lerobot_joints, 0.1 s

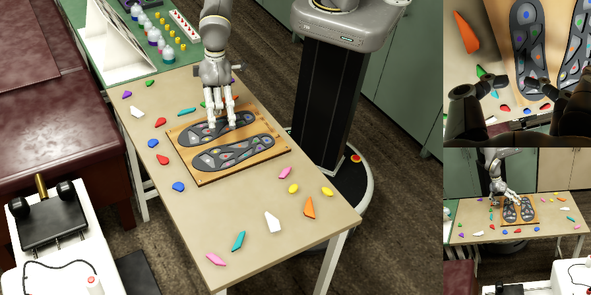R joints 43 37 7 131 18 9 -104, 406 -212 58, 14 5 -99, 71 69 13, 27, tips 0 -28 158, 30 125 157, 0 23 159, -30 124 157. Torso joints 818. Base. Camera 1303 375 986, -59 -37 -72, -52 85 -1
{"j1.pos": 43.4, "j2.pos": 37.5, "j3.pos": 7.4, "j4.pos": 131.2, "j5.pos": 18.4, "j6.pos": 8.8, "j7.pos": -104.1, "grip.pos": 18, "thumb_x.pos": 0.0, "thumb_y.pos": -27.7, "thumb_z.pos": 158.0, "index_x.pos": 30.3, "index_y.pos": 124.7, "index_z.pos": 157.0, "middle_x.pos": 0.0, "middle_y.pos": 22.7, "middle_z.pos": 159.3, "ring_x.pos": -30.3, "ring_y.pos": 123.8, "ring_z.pos": 157.3, "t1.pos": 818.5, "forward.pos": 0.0, "left.pos": 0.0, "turn_left.pos": 0.0}

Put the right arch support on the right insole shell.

{"j1.pos": 49.5, "j2.pos": 35.9, "j3.pos": 8.8, "j4.pos": 135.0, "j5.pos": 15.8, "j6.pos": 8.3, "j7.pos": -107.1, "grip.pos": 18, "thumb_x.pos": 0.0, "thumb_y.pos": -26.7, "thumb_z.pos": 158.0, "index_x.pos": 30.3, "index_y.pos": 124.7, "index_z.pos": 156.0, "middle_x.pos": 0.0, "middle_y.pos": 24.7, "middle_z.pos": 160.3, "ring_x.pos": -30.3, "ring_y.pos": 124.8, "ring_z.pos": 156.3, "t1.pos": 818.4, "forward.pos": 0.2, "left.pos": 0.0, "turn_left.pos": 0.0}
